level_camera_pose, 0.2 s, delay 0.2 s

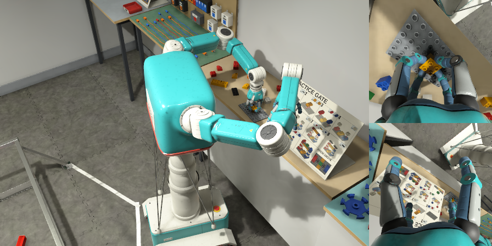R 350 1060 1187, -1 100 0, -38 0 92, 126, tips 0 -73 123, 72 0 123, 0 72 123, -72 0 123. L 299 1351 1590, 0 100 -1, -91 -1 -41, 25, tips 0 19 122, 19 0 122, 0 -19 123, -19 0 122. Base. Camera 1375, -3 67 74, 100 5 0
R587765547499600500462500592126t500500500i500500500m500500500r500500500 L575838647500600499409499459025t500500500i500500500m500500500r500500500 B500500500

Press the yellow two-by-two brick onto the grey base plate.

L575838647500600499409499459029t500503500i503500500m500497500r497500500
